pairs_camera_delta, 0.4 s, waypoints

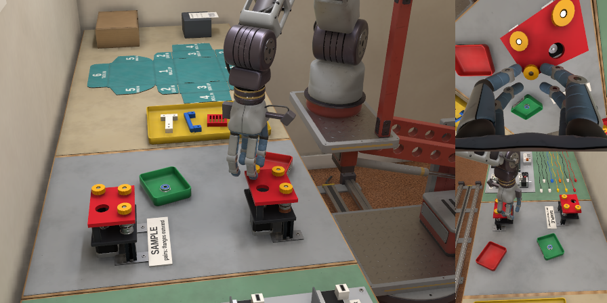R 42 28 1122, 0 86 50, -32 48 -82, 29, tips 19 -22 147, 18 23 147, -18 23 146, -18 -22 147. Camera 1502, 0 -87 -50

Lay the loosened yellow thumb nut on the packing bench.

position x=+5 y=-6 z=+10 rotation rx=+0.2 ry=+43.9 rz=+25.3 grip=+1 thumb thumb_x=+0 thumb_y=+0 thumb_z=+0 index index_x=+0 index_y=+0 index_z=+0 middle middle_x=+0 middle_y=+0 middle_z=+0 ring ring_x=+0 ring_y=-1 ring_z=+0
